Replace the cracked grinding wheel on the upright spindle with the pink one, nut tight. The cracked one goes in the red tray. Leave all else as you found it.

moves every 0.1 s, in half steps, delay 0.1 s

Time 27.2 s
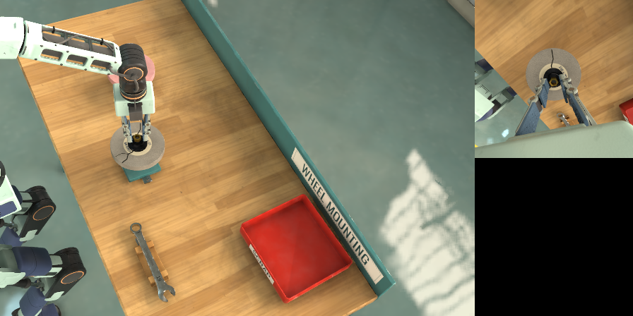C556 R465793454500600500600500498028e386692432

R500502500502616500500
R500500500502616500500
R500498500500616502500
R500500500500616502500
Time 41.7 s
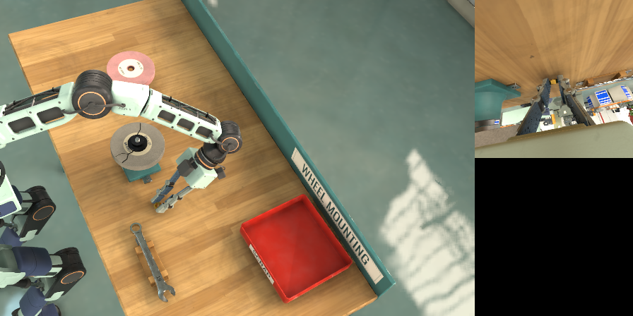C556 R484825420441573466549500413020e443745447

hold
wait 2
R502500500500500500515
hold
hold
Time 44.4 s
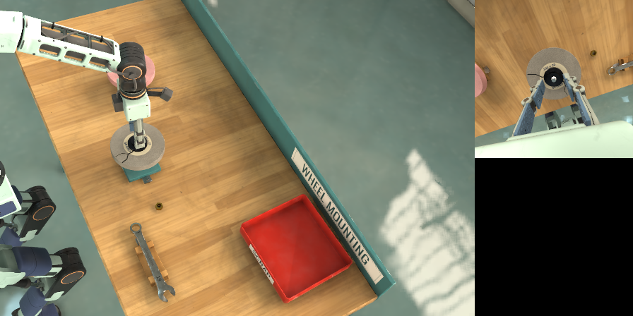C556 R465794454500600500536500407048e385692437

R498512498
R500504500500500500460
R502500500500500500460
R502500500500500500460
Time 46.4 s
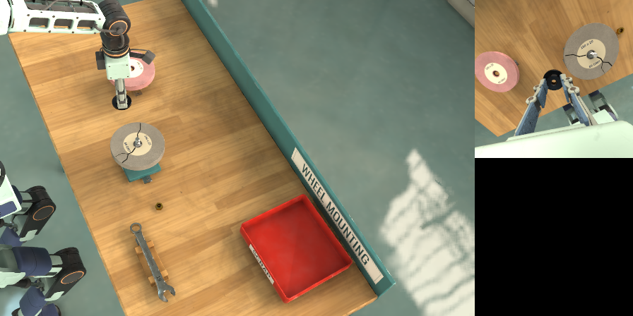C556 R451788482500600500521500402033e379691439

R493594516502510500500
R500606500502510500500
R500604498500508500500
R500590500500506500500
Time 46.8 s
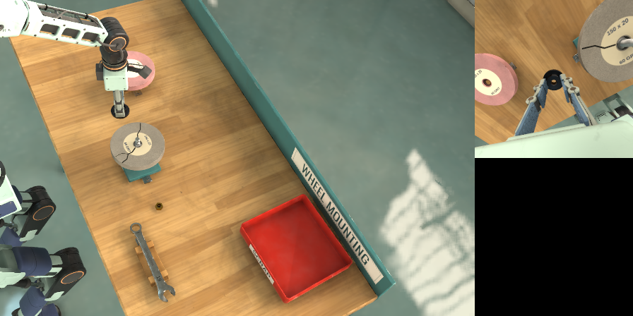C556 R448811487500600500513500401033e386694447

R502572500500506500500e525516534
R502550498
R500530500
R500512498
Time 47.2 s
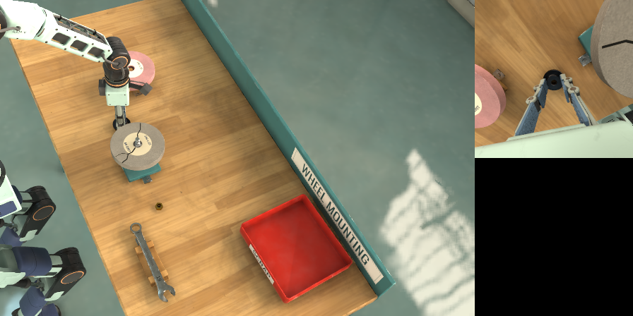C556 R449823487499600500510500401033e390697452

hold
R500500498500502500500
hold
hold
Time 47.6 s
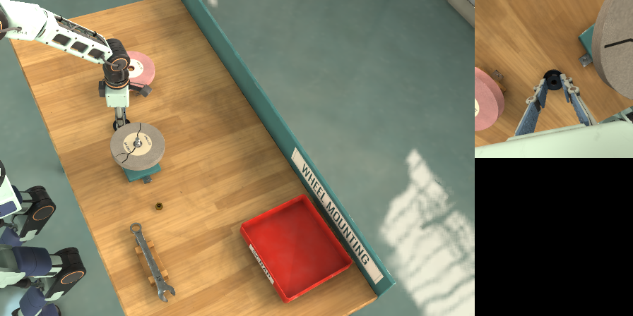C556 R449824486500600500509500400033e390697453

R500502500500500500517
hold
hold
hold
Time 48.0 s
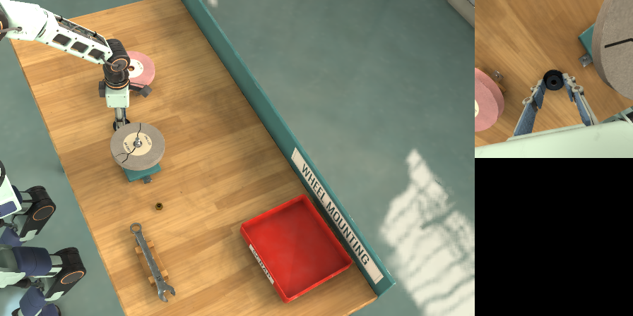C556 R449824486500600500509500400050e390697453

R500494500
R498470498
R496446499498498498500
R491448496480490489500
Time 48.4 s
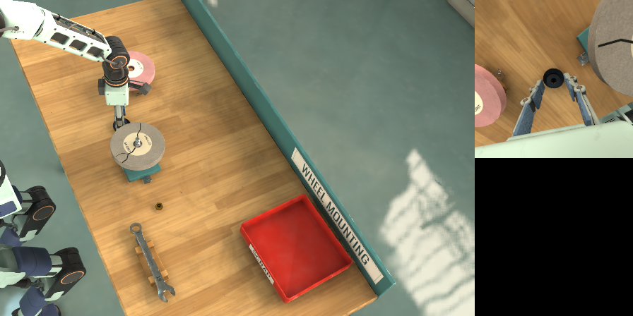C556 R448820486500600500510500400050e389697452

R489464494462484481500
R485476495451480474500
R486478488446476471500
R486480488444476470500
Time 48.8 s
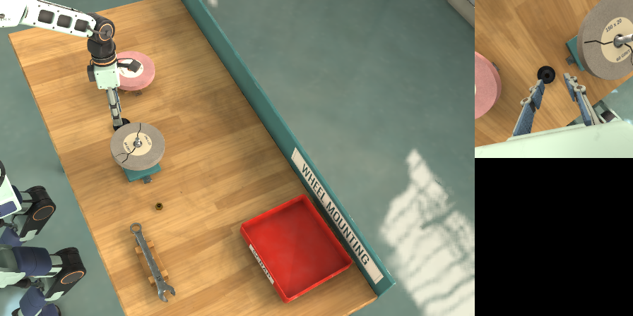C556 R446812484516595473520470407050e381695454

R487482486444476470500
R489486484444476470500
R491488481446476469503
R494492481446478471500
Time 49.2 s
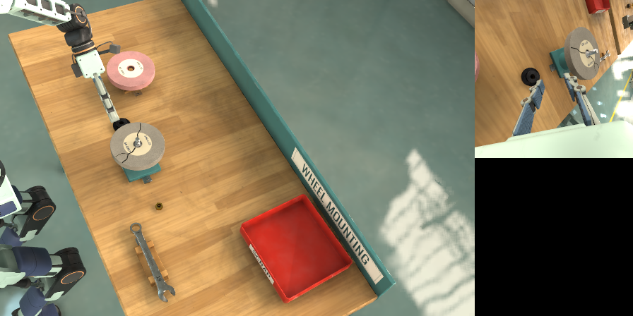C556 R443808481544570443523430432050e375699466

R496494478446478471504
R500498478446476471500
R500500476446476471500
R504500477448480473500
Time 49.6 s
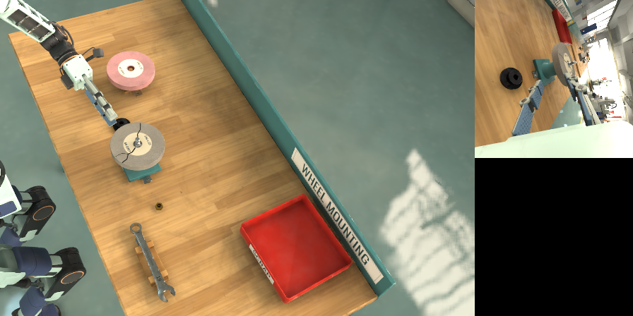C556 R443807476569526432512404475054e367713487

R506498479455482476500
R515500473471488485500
R524502467486494492500
R534502463495498497500
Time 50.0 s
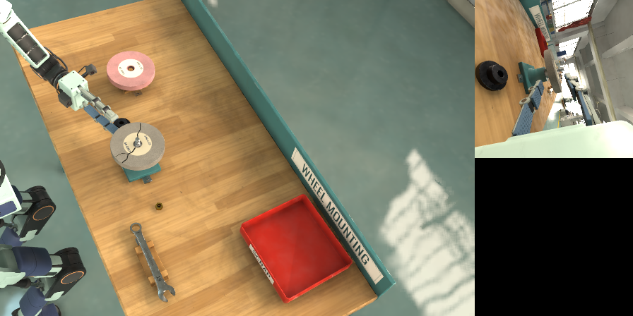C556 R446806470577500436500400499054e364724497

R535502467
R523500480
hold
hold
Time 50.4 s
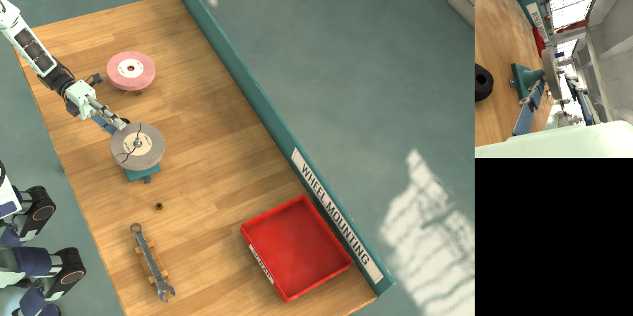C556 R451807466577500437500400500054e367725498

R500500500
R502500500500500500491
R507500495
R512502490500500502482
R514502489
